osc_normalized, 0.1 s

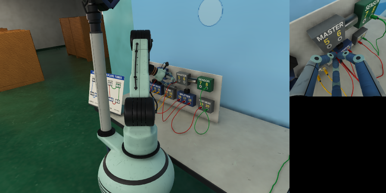R 549 311 263, 69 -46 -55, -72 -45 -53, 5, tips 0 -11 147, 8 1 142, -12 0 144. Base. Camera -413 -542 738, 57 71 -41, 76 -65 -7

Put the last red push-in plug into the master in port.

[0.029, -0.005, 0.003, -0.001, -0.007, 0.007, 0.93, 0.000, 0.000, 0.000, 0.000, 0.000, 0.000, 0.000, 0.000, 0.000, 0.000, 0.000, 0.000]
